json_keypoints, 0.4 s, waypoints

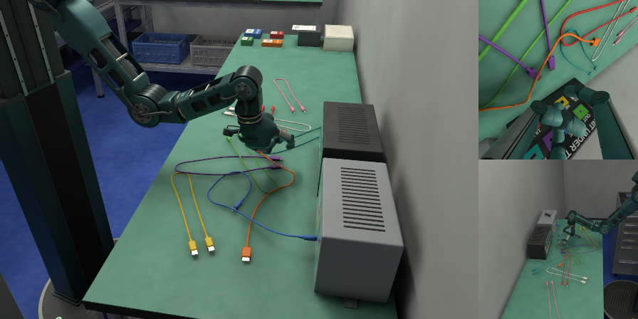R 576 180 920, 33 64 -69, 31 62 72, 31, tips 0 30 106, 18 10 153, -18 11 153. Base. Camera 868 -692 1488, -36 75 -56, 91 42 -1
{"arm": {"points": [537.0, 103.1, 1002.9, 568.6, 164.3, 901.4, 584.4, 196.0, 938.4], "thumb": [0.0, 29.5, 106.2], "index": [18.1, 10.5, 152.7], "middle": [-18.4, 10.6, 152.8]}, "base": [0.0, 0.0, 0.000]}

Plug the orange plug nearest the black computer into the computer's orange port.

{"arm": {"points": [516.7, 223.6, 991.8, 523.7, 292.0, 890.3, 527.5, 327.2, 926.9], "thumb": [0.0, 29.1, 105.9], "index": [18.2, 10.6, 152.6], "middle": [-18.3, 11.1, 152.8]}, "base": [0.1, 0.0, 0.000]}
